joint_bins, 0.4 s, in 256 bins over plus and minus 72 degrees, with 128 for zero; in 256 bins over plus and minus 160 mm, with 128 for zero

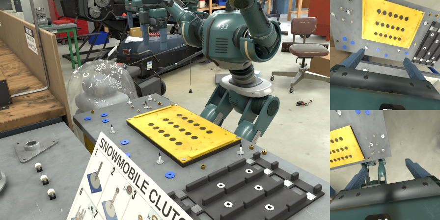R joints 154 48 -125 101 131 -100 44, 378 -259 375, 0 0 -100, 0 -100 0, 110. L joints 134 19 -119 66 132 -97 39, 513 138 369, 0 0 -100, 0 100 0, 110. Torso joints 312. Base. Camera 1050 1072 585, -47 -78 -40, -84 54 -5

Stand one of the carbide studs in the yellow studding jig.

120 135 133 139 121 133 135 162 130 141 126 146 124 136 132 162 129 128 128 128
